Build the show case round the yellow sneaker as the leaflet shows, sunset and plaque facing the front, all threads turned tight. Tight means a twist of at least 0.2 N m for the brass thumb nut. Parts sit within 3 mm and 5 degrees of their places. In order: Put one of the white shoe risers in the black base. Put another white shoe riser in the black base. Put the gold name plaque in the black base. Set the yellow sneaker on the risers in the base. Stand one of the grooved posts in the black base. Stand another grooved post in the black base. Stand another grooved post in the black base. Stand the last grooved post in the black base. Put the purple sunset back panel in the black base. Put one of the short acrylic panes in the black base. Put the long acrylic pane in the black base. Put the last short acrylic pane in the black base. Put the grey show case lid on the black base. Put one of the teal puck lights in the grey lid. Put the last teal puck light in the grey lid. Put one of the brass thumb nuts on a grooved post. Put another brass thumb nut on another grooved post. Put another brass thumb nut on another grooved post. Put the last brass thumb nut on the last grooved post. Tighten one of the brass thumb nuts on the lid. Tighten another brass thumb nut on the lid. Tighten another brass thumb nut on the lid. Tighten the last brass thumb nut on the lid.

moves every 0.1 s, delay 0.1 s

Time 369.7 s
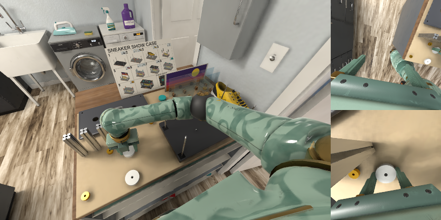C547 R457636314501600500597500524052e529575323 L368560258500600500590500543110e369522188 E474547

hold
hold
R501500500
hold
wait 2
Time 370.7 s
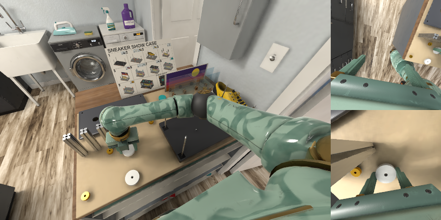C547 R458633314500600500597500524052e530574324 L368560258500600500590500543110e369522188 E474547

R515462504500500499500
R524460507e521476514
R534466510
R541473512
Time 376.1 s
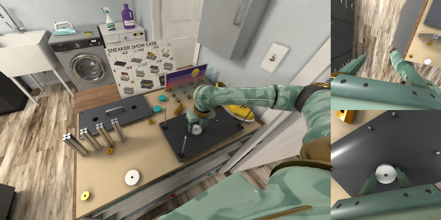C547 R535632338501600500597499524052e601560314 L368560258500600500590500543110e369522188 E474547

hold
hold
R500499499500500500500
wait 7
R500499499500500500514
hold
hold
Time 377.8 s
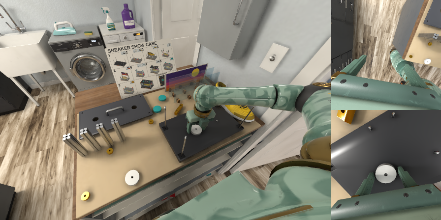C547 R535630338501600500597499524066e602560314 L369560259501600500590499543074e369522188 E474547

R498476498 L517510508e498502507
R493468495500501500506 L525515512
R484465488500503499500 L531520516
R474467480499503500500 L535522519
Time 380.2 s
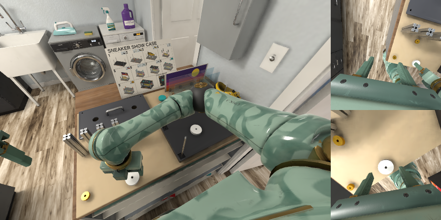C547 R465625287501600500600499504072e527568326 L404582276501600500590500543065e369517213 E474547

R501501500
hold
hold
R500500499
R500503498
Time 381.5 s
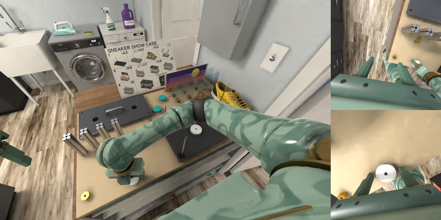C547 R465637287500600500600500504072e529577322 L404582276501600500590499543065e369517213 E474547

R500498500500500500460
R500497500500500500490
R500498499500500500490
R500499499500500500490
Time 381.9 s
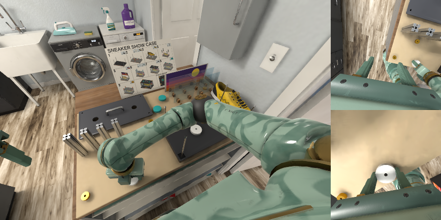C547 R466636287500600500600500504050e529577322 L404582276501600500590499543065e369517213 E474547

R500500500
hold
hold
hold
R500494500
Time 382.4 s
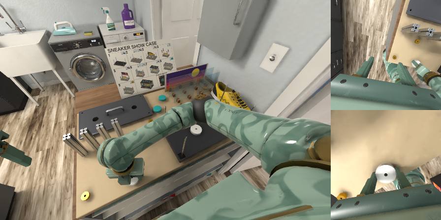C547 R466636287500600500600500504050e529577322 L404582276501600500590500543065e369517213 E474547

R501487500
R502476500
R503466501
R506458504e499470512
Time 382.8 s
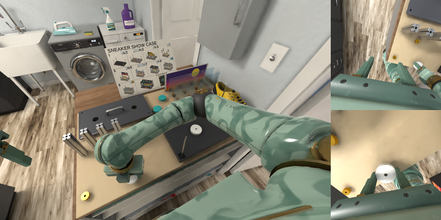C547 R466626287499600500600501504050e528570325 L404582276501600500590500543065e369517213 E474547

R510453506e503465513
R516452510501500499500e510462514
R522454513e518462514
R527459517e527466513
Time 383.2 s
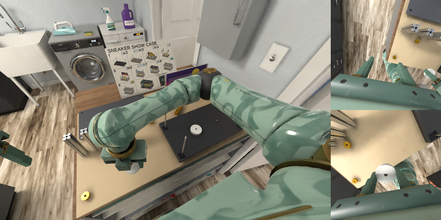C547 R471609290499600501600501504050e530558330 L404582276501600500590499543065e369517213 E474547

R531464520e535472511
R536470524
R540476526
R542482527
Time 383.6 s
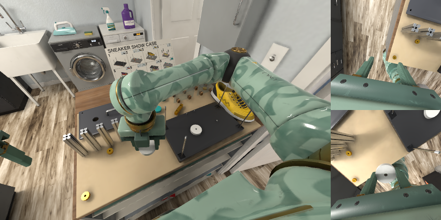C547 R487593301499600500600501504050e551544335 L404582276501600500590499543065e369517213 E474547

R542487527e554494496
R543491528e555500491
R545494529e556501486
R545497529
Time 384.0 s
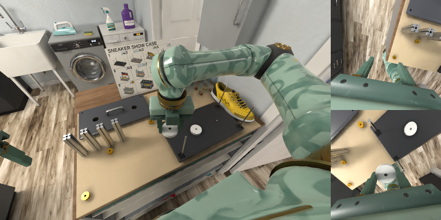C547 R503589312499600500600501504050e570542333 L404583276501600500590499543065e369517213 E474547

R544500529
R544502529
R544504529
R544506529
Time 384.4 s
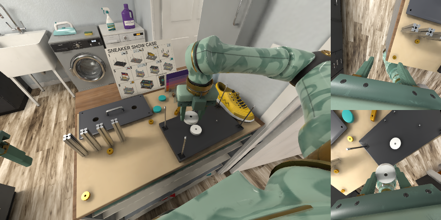C547 R525589326500600500600500504050e597543321 L404583276501600500590499543065e369517213 E474547

R544509529
R543511529
R542514528
R540519526
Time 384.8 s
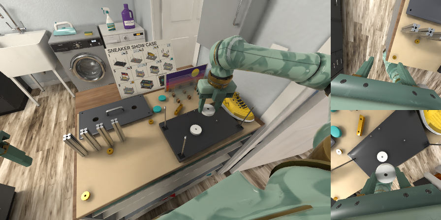C547 R544594338500600500600500504050e610544309 L404583276501600500590499543065e369517213 E474547

R538524525
R535530523
R531534520
R523538516
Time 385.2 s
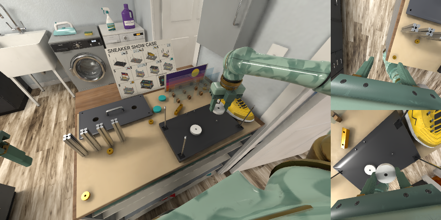C547 R558605347500600499600500504050e614544304 L404583276501600500590499543065e369517213 E474547

R516539511
R509536506501500501500
R504530502
R501521500
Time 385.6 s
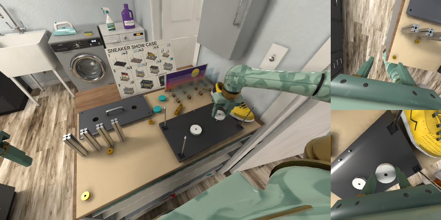C547 R564623352500600500600500504050e615547303 L404583276501600500590499543065e369517213 E474547

R500513500500500500500
R500507500
hold
R500500499
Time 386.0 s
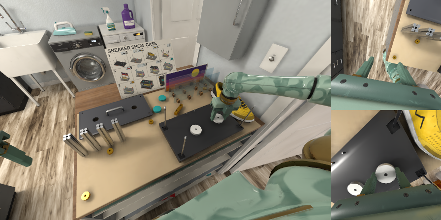C547 R564626352500600500600500504050e614548304 L404583276500600500590500543065e369517213 E474547

R499500499
hold
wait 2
R501500500
R501502502
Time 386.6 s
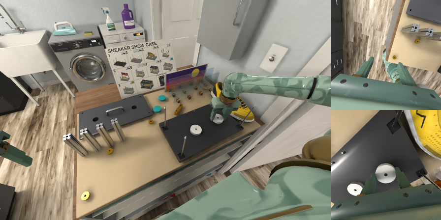C547 R564627352500600500600500504050e614548304 L404583276501600500590500543065e369517213 E474547

R501504502
R501505501
R501505500
R500504500
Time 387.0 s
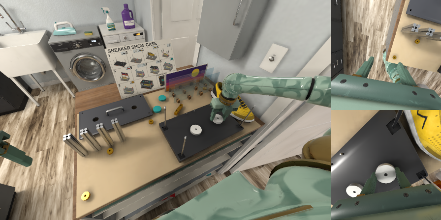C547 R565628352500600500600500504050e614549304 L404583276501600500590500543065e369517213 E474547

R500504500
R500503500
R500503500
R500504500
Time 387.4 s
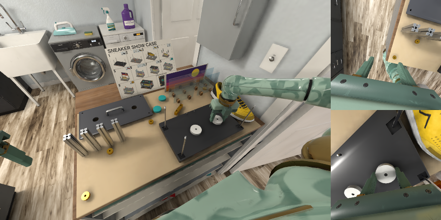C547 R565630352500600500600500504050e613550305 L404583276501600500590500543065e369517213 E474547

R500506500 L500500500
R500507499
R500508499
R500509499
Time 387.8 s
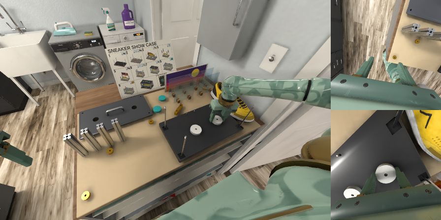C547 R565631353500600500600500504050e613550305 L404583276501600500590499543065e369517214 E474547

R500509499
R500509499
R500510499
hold
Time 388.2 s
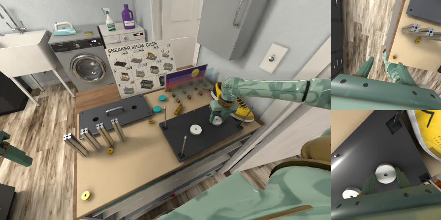C547 R565632353500600500600500504049e613550306 L404583276501600500590499543065e369517214 E474547

hold
R500508499
R500505499
R500501499
R500499499
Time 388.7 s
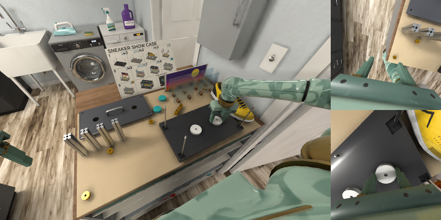C547 R565632353501600500600499504049e613550305 L404583276501600500590499543065e369517214 E474547

R499498499
hold
hold
R500499499500500500500
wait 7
R500499499500500500517
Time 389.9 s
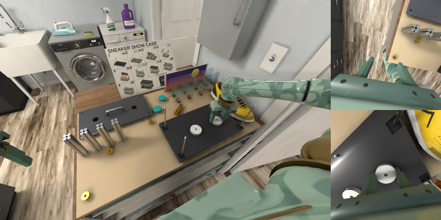C547 R565632352500600500600499504049e613550305 L404583276500600500590500543065e369517213 E474547

hold
hold
R500500500
R500499500
R500493500
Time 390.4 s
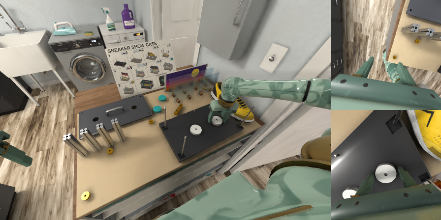C547 R565632352500600500600499504066e613550305 L404583276501600500590500543065e369517213 E474547

R499485501500501500500
R494476502500504501500
R487471506500508500472
R474474514500512500500
